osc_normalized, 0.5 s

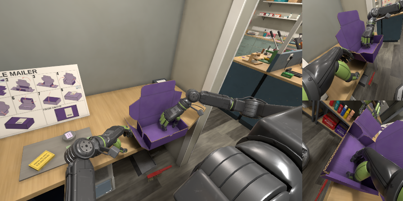R 466 33 877, 6 1 -100, -3 100 1, 38, tips 16 19 124, 20 70 125, 4 74 125, -12 75 121, -28 77 109. L 389 299 946, 5 -51 -86, -77 53 -36, 49, tips 15 -15 124, 21 -80 125, 4 -79 125, -12 -80 122, -28 -82 109. Base. Camera 8 404 1454, 73 -37 -58, -39 -91 10

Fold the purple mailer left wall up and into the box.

[0.000, 0.000, 0.000, 0.000, 0.000, 0.000, 0.21, 0.000, 0.000, 0.000, 0.000, 0.000, 0.000, 0.000, 0.000, 0.000, 0.000, 0.000, 0.000, 0.000, 0.000, 0.000, 0.161, -0.135, 0.112, 0.221, -0.210, -0.440, -0.04, 0.000, 0.000, 0.000, -0.010, -0.002, 0.005, 0.000, 0.000, 0.000, 0.000, 0.000, 0.000, 0.000, 0.000, 0.000, 0.000, 0.000, 0.000]
